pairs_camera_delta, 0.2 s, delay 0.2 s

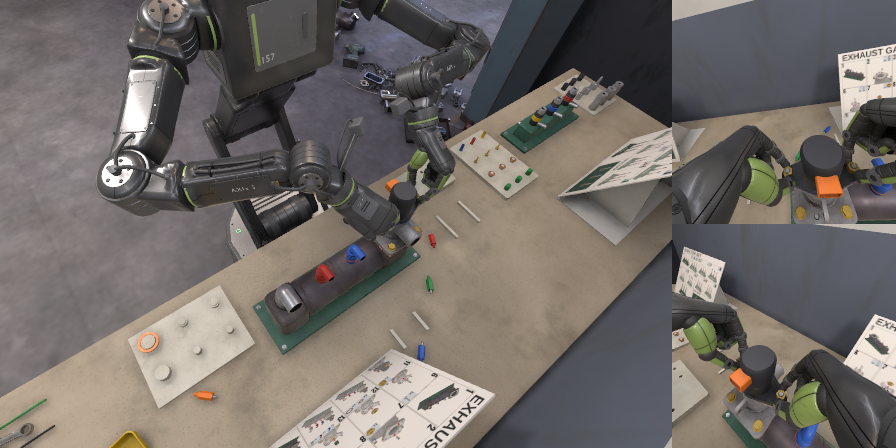R 91 -14 732, 19 17 97, 81 53 -25, 1, tips 15 36 124, 16 60 125, 6 43 68, -10 40 60, -21 39 55. L 172 -63 768, -30 76 57, -81 -52 27, 2, tips 15 -35 124, 16 -59 125, 6 -44 69, -10 -40 61, -21 -40 55. Base. Camera 821, 6 -53 -85

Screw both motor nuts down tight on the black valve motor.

R: position x=-1 y=-1 z=+2 rotation rx=-2.6 ry=+19.9 rz=+33.0 grip=-1 thumb thumb_x=+1 thumb_y=+5 thumb_z=-2 index index_x=+1 index_y=-5 index_z=-1 middle middle_x=+0 middle_y=+1 middle_z=-2 ring ring_x=+0 ring_y=+1 ring_z=-2 little little_x=+0 little_y=+1 little_z=-2 | L: position x=+2 y=+2 z=+1 rotation rx=-1.9 ry=+20.2 rz=+33.0 grip=-2 thumb thumb_x=+0 thumb_y=-4 thumb_z=-2 index index_x=+1 index_y=+7 index_z=-2 middle middle_x=+0 middle_y=+0 middle_z=-3 ring ring_x=+0 ring_y=-1 ring_z=-3 little little_x=+0 little_y=-1 little_z=-2 | base forward=+0 left=+0 turn_left=+0.0
